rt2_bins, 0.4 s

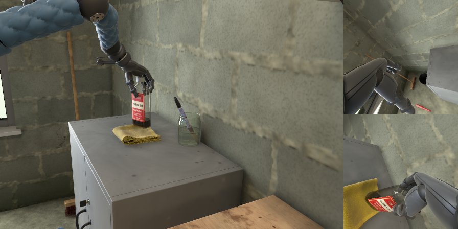R 554 -494 194, -11 -32 -94, 94 -34 0, 36, tips 17 19 124, 26 72 124, 6 72 124, -15 70 121. L 495 -58 452, 0 0 -100, -100 0 0, 96, tips 17 13 122, 29 -106 123, 6 -107 125, -18 -107 121. Camera -504 -958 448, 91 29 -29, 31 -95 2

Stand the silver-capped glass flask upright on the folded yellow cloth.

0 127 129 109 128 128 128 198 128 128 128 128 128 128 128 128 128 128 128 128 128 128 128 128 128 128 0 128 128 128 128 128 128 128 128 128 128 128 128
